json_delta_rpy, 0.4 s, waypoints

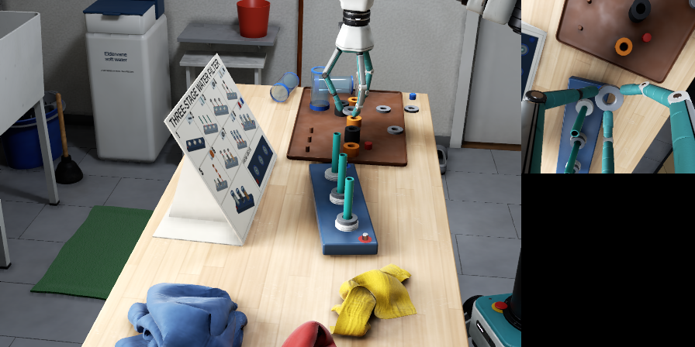R 525 -123 983, 0 -1 -100, -90 43 0, 37, tips 0 -23 199, 23 13 199, -22 13 199. Base. Camera 1021 1438 1642, -16 -88 -46, -98 18 0

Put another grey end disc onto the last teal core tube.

{"arm": {"position": {"x": 50.8, "y": 80.7, "z": 9.8}, "rotation": {"roll": 0.3, "pitch": -0.4, "yaw": 0.0}, "grip": 0.13, "thumb": {"thumb_x": 0.0, "thumb_y": 6.1, "thumb_z": -2.1}, "index": {"index_x": -8.1, "index_y": -5.3, "index_z": -2.6}, "middle": {"middle_x": 8.2, "middle_y": -5.4, "middle_z": -2.6}}, "base": {"forward": -0.1, "left": -0.1, "turn_left": 0.0}}
